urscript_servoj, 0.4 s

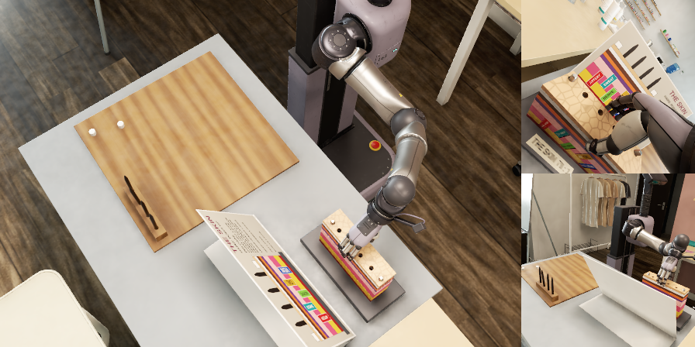R joints 71 -13 -129 84 98 -86 27, 519 -418 171, 1 0 -100, 4 -100 0, 58, tips 13 5 105, 18 75 106, 3 75 105, -11 74 102. Torso joints 736. Base. Camera 801 -876 1576, -38 24 -90, 58 82 -2
servoj([1.2340, -0.2341, -2.2463, 1.4701, 1.7114, -1.5092, 0.4648])
rq_move(73)
set_thumb([0.013, 0.005, 0.105])
set_index([0.018, 0.075, 0.106])
set_middle([0.003, 0.075, 0.105])
set_ring([-0.011, 0.074, 0.102])
set_torso([0.736])
set_base([0.000, 0.000, 0.0000])

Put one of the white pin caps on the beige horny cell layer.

servoj([1.2470, -0.2285, -2.2528, 1.4680, 1.7065, -1.5207, 0.4561])
rq_move(51)
set_thumb([0.013, 0.000, 0.105])
set_index([0.018, 0.078, 0.106])
set_middle([0.003, 0.079, 0.105])
set_ring([-0.011, 0.079, 0.102])
